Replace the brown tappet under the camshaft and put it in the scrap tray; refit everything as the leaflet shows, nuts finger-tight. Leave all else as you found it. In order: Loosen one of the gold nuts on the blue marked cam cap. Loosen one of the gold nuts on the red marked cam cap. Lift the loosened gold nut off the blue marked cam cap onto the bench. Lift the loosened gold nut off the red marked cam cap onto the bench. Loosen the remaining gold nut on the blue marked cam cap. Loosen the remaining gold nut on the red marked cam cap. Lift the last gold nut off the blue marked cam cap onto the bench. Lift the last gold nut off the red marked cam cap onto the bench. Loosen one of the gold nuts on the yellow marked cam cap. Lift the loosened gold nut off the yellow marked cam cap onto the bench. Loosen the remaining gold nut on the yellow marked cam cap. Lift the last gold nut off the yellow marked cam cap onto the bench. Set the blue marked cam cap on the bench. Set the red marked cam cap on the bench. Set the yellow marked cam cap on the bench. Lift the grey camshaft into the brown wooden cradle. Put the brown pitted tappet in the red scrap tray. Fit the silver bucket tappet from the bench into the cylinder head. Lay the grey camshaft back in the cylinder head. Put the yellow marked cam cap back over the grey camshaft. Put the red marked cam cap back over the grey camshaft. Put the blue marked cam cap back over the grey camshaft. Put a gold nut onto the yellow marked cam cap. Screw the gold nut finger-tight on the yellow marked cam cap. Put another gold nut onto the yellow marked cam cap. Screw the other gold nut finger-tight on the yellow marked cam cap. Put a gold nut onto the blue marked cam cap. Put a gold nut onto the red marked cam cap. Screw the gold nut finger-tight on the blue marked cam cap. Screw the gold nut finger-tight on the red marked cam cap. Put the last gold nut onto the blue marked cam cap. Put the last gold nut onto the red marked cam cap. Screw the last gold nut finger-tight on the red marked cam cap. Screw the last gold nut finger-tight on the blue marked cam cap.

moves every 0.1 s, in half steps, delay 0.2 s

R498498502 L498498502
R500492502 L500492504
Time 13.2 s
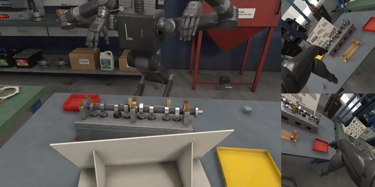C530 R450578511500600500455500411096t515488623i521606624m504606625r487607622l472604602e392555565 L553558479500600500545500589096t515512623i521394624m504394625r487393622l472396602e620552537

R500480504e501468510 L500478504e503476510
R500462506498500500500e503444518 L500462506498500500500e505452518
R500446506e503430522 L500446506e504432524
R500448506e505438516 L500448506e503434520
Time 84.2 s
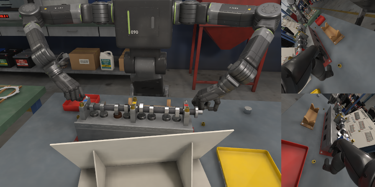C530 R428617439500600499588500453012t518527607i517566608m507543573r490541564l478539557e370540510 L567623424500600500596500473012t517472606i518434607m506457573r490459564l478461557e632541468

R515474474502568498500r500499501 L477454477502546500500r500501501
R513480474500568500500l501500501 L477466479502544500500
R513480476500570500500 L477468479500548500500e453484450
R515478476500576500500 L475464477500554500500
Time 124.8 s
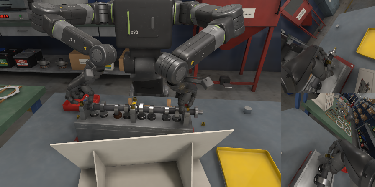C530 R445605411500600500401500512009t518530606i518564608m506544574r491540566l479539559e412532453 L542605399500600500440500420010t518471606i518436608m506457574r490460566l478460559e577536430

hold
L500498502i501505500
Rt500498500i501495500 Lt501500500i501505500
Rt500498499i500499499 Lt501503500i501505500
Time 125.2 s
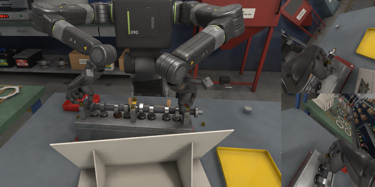C530 R445605411500600500401500512003t518534607i518560608m507544574r491540566l479539559e412532453 L542605399500600500440500420004t517467607i518439608m506457574r490460566l478460559e577536430

Rt500503498i501496498m500500498r500501498l500500499 Li500503500
Rt501508496i502493495m500500497r500500497l501500497 Lt500498498i500503497m500500499r500500499
Rt501510496i502491495 Lt500492496i501506495m500500497r500500497l501500498
Rt501509496i502490495m500500497r500500497 Lt501488495i502509494
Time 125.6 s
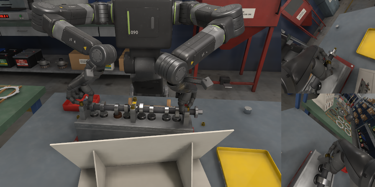C530 R445605411500600500401500512003t518533606i519559607m507544573r491540565l479539559e412532453 L542605399500600500440500420005t518470607i519443609m506457574r490460566l478460559e577536430

Rt501509496m500500497r500500497l501500497 Lt501491496m500500497r500500497l501500497
R500498500498488500500m500500497 L500498502500488500500t501490496i502511494m500500497r500500497
R498498500498464500500m500500497r499500497 L500498500500464500500m500500497l500500498
R498498500500436500500m500500497r499500497l500500498e470478520 L498498500498434500500m500500497r500500497l500500498
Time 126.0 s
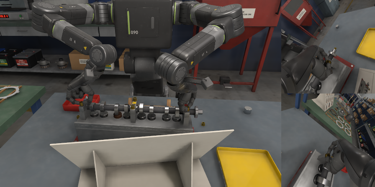C530 R445605411500600500401500512001t518535606i520558607m507544569r491540562l480539555e412532453 L542605399500600500440500420002t518466606i519442608m506457571r490460563l479460557e577536430

R498498498500406500500 L498498500498406500500m500500497l500500498
R498498498500386500500m500500497r500501497l500501498 L498498498500388500500m500500497r500499497l500499498e544512512
R498498498500378500500 L500498498500380500500
R498498498500378500500e425482569 L500498498500378500500m500500497r500499498l500499498e582504527
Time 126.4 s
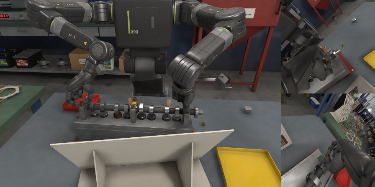C530 R444605411500600500407500463001t517534606i520558608m507544566r490540559l479539553e407529457 L542605399500600499486500401002t518466606i518442608m506457567r490460560l479460554e580538431

R500498498500380500500t503510495m500501498r500501499l500501499 L502498498500378502500
R502498498500382500500e432494578 L502498498500382502500e597494545
R502498500500386498500 L502498498498386500500m500499499r500499499l500499498
R502498500500396498500r499501499l500501499e461486556 L502498500498396500500
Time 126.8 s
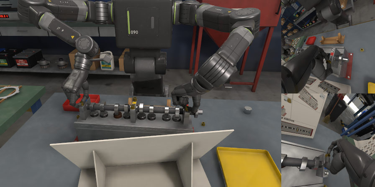C530 R444605410500600500464500407002t517534606i521558607m507544564r490541557l479541552e392526470 L541605398501600501563500423002t518466606i518442608m506456564r490459558l478459552e594540435

R502498500500416498500e486472530 L502498500498416502500
R502498502500436500500 L502498500500438502500r499499499
R502498502500448500500 L502498502500448500500
R502498502500450500500 L502498502500450500500e530482524
